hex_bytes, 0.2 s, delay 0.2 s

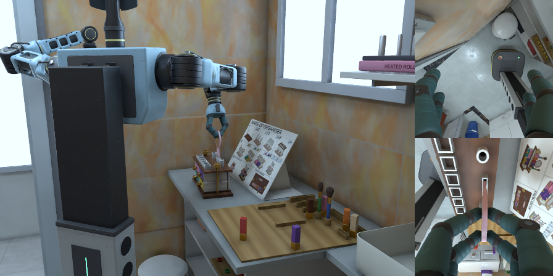R 43 325 1556, 9 92 -37, 97 0 24, 0, tips 18 -7 131, 19 9 130, -19 8 131, -19 -8 131. L -497 117 1588, 0 100 0, 93 0 -36, 112, tips 19 66 131, 19 -66 131, -19 -66 131, -19 66 131. Base. Camera 568, 0 21 98, 100 1 0

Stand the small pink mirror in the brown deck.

7F880D809800800800FFF800800800800800800800800800800800800800800800800800800000800800800800800800800800800800800800800800800
